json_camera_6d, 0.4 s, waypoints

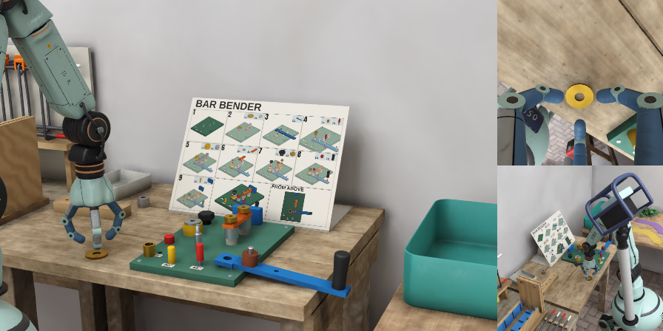R -324 165 1547, 2 96 26, 97 4 -24, 51, tips 0 -33 135, 29 17 135, -29 17 134. Base. Camera 570, -2 -96 -26
{"arm": {"position": [-0.324, 0.165, 1.547], "rotation": [0.245, -0.260, 0.934, 0.969, 0.042, -0.243], "gripper": 0.051, "thumb": [0.000, -0.033, 0.135], "index": [0.029, 0.017, 0.135], "middle": [-0.029, 0.017, 0.134]}, "base": [0.000, 0.000, 0.000]}

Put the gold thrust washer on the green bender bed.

{"arm": {"position": [-0.321, 0.192, 1.552], "rotation": [0.246, -0.259, 0.934, 0.969, 0.042, -0.244], "gripper": 0.051, "thumb": [0.000, -0.033, 0.135], "index": [0.029, 0.017, 0.134], "middle": [-0.029, 0.017, 0.134]}, "base": [0.000, 0.000, 0.000]}
